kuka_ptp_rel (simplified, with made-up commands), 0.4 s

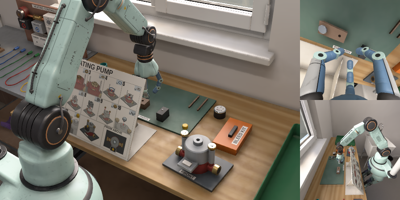R joints -3 29 103 -1 40 99, 483 25 110, 0 -1 -100, -9 -100 1, 34, tips 0 -25 146, 22 13 147, -22 13 146. Torso joints 280. Base. Camera -443 -704 936, 63 50 -59, 57 -82 -7

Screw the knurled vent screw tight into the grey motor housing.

PTP_REL {A1 -9.28, A2 5.55, A3 -6.38, A4 -1.85, A5 1.24, A6 -16.74}
GRIP(34.7)
